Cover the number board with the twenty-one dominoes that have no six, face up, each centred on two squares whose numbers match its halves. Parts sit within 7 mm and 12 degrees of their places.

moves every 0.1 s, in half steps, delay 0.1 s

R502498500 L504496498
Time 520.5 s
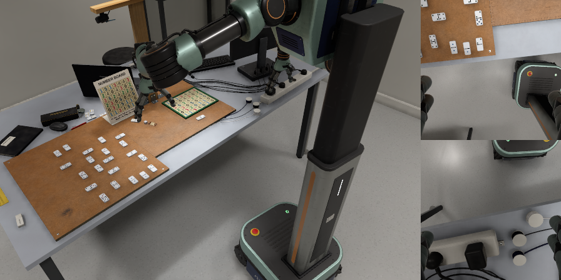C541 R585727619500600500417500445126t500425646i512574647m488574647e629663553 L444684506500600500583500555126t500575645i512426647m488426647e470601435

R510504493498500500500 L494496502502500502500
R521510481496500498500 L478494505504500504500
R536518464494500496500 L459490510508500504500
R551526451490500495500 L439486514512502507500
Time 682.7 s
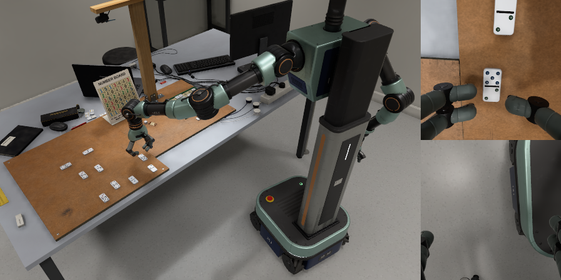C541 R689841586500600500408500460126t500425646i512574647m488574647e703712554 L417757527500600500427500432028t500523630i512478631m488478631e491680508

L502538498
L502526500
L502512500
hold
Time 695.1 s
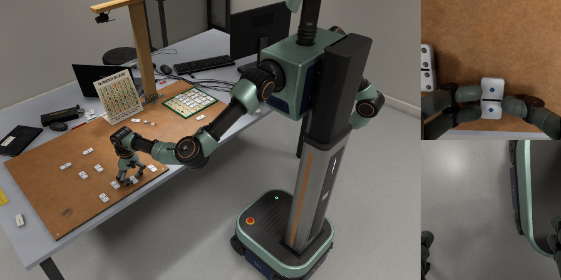C541 R648841575500600500421500438126t500425646i512574647m488574647e669712547 L412763491500600500574500568018t500519629i512484630m488484631e481693454

L511470525500508500500
L521468545500516500500t500497499
L532472568500526500500
L539480584500532500500
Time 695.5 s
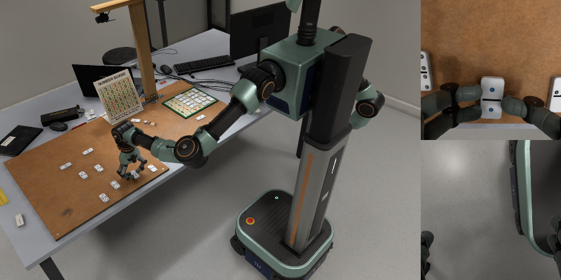C541 R648841575500600500421500438126t500425646i512574647m488574647e669712547 L415758498500600500579500561018t500519629i512484630m488484631e481694455

L543488593500534500500
L544494597500534500500
L544496599500536500500
L542498597500536500500
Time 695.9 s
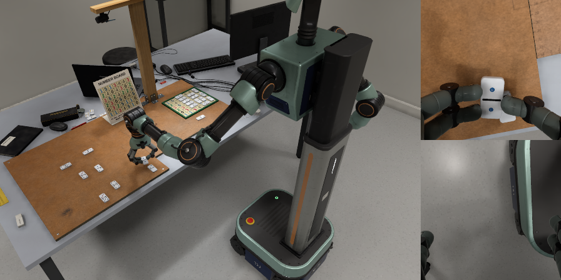C541 R648841575500600500421500438126t500425646i512574647m488574647e669712547 L424756519500600500592500539018t500519629i512484630m488484631e483706468

L544498597500536500500
L546498597500536500500
L544498597500536500500
L544498597500536500500
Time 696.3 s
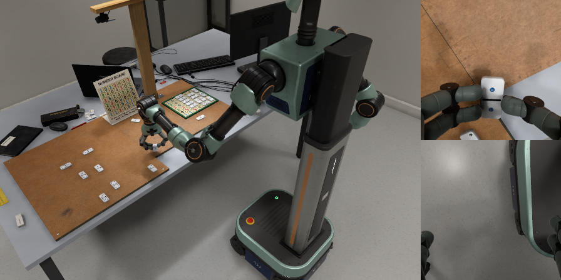C541 R648841575500600500421500438126t500425646i512574647m488574647e669712547 L433756540500600500599500512018t500519629i512484630m488484630e489716488

L544498597500536500500
L544498595500536500500
L544498595500536500500
L544500597500536500500
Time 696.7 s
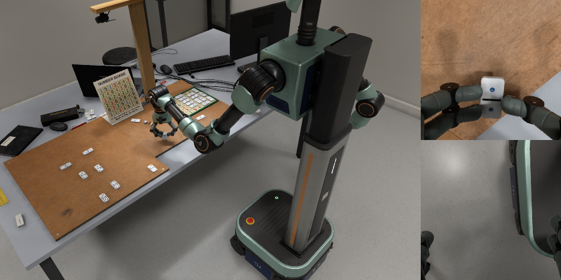C541 R648841575500600500421500438126t500425646i512574647m488574647e669712547 L442756561500600500599500485018t500519629i512484630m488484630e497720509

L544498597500536500500
L544498597500536500500
L544498595500536502500
L542498595500536502500
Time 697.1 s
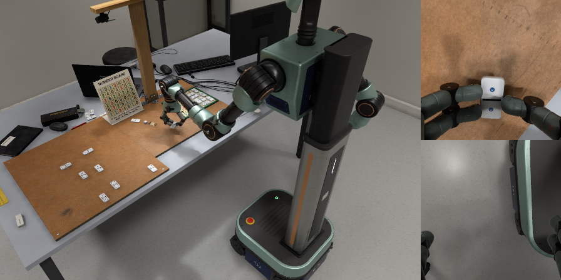C541 R648841575500600500421500438126t500425646i512574647m488574647e669712547 L452756582500600500591499459018t500519629i512484630m488484630e505717529

L542498595502536500500
L543498593502534500500
L541498585500532500500
L534496570500528500500
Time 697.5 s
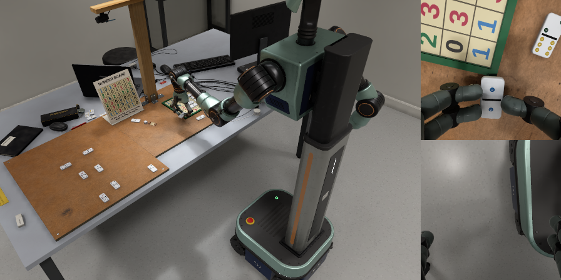C541 R648841575500600500421500438126t500425646i512574647m488574647e669712547 L461756602500600500577500437018t500519629i512484630m488484630e510709543

L523496551502520500500
L512498527502510500500
hold
L502498500
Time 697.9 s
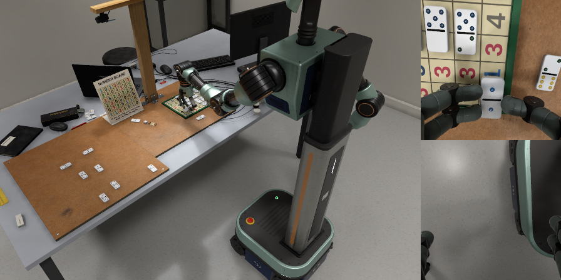C541 R648841575500600500421500438126t500425646i512574647m488574647e669712547 L465756612500600499568499427018t500519629i512484630m488484630e511705548

hold
hold
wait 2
L498498496
hold
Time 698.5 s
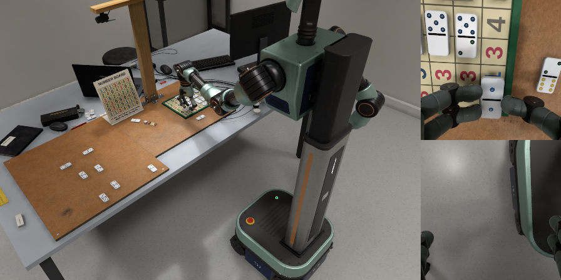C541 R648841575500600500421500438126t500425646i512574647m488574647e669712547 L465756612500600500568500427018t500519629i512484630m488484630e511705548

hold
L500498498
hold
L500500498i500504498m500501500
L502506500
L504514500
L504520500
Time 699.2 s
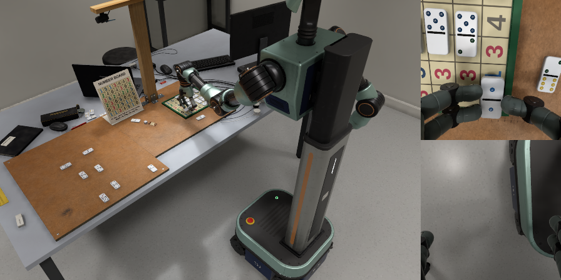C541 R648841575500600500421500438126t500425646i512574647m488574647e669712547 L465757612500600500568500427018t500519629i512484630m488484631e511705548

L502522498
L500516498
L500508498
L500504498
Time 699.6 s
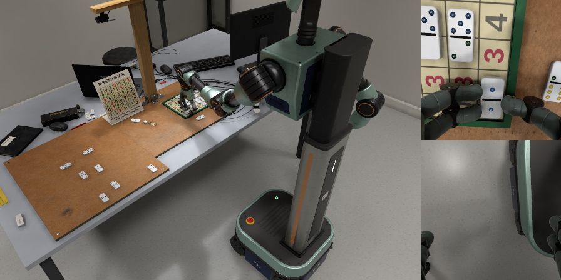C541 R648841575500600500421500438126t500425646i512574647m488574647e669712547 L466761612500600500568500427018t500519629i512484630m488484631e511706547

L500504498
hold
hold
Li500503499
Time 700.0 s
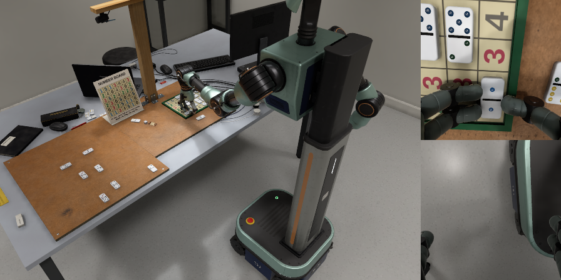C541 R648841575500600500421500438126t500425646i512574647m488574647e669712547 L466762612500600500568500427018t500519629i512484630m488484631e511706547

L500496498t500499500i500501500
L500494498t500501500i500499500m500499500
L500494498t500503500i500498500m500498500
L502488498t500504500i500496500m500496500
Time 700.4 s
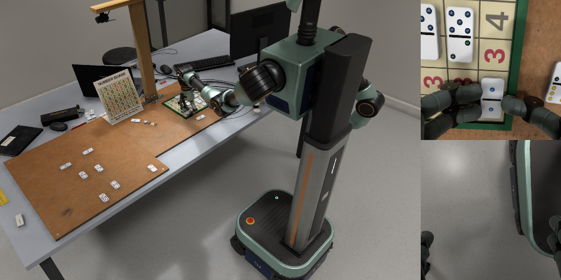C541 R648841575500600500421500438126t500425646i512574647m488574647e669712547 L466762612500600500568500427019t500519630i512484630m488483631e511706547

L500482496i500496500m500495500
L491480483500506500500i500497500
L482480465500512500500i500498500m500498500
L469482442500518500500
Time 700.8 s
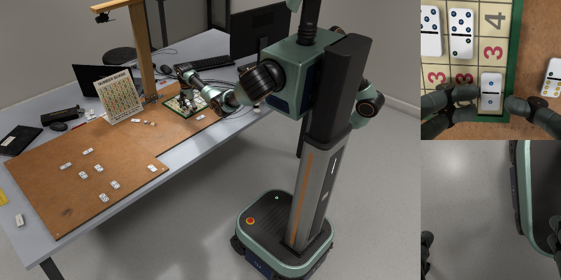C541 R648841575500600500421500438126t500425646i512574647m488574647e669712547 L464758610500600500566500425026t500522630i512479631m488479631e511708545

L458486425500526500500
L451490413500530500500
L449494409500532500500
L448498405500534500500
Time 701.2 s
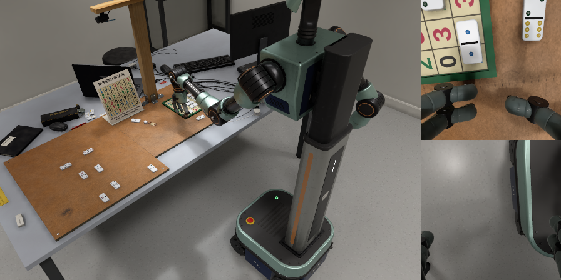C541 R648841575500600500421500438126t500425646i512574647m488574647e669712547 L455756594500600500551500414027t500523630i512479631m488478631e506714534

L448498403500534500500
L448498403498534500500
L448498405498534498500
L448498405500534500500
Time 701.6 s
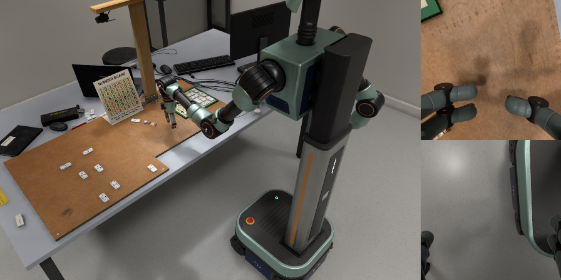C541 R648841575500600500421500438126t500425646i512574647m488574647e669712547 L444756573500600500527500404027t500523630i512479631m488478631e497717517

L449498407500532500500
L449498407500532500500
L446498405500532500500
L448498405500532500500
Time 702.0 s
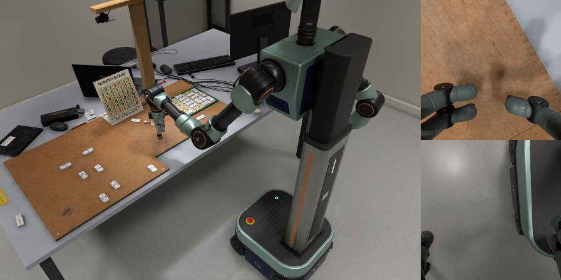C541 R648841575500600500421500438126t500425646i512574647m488574647e669712547 L432756553500600500502500400027t500523630i512479631m488478631e488715498

L449498407500534500500
L448498405500534500500
L447498407500532500500
L448498405500534500500
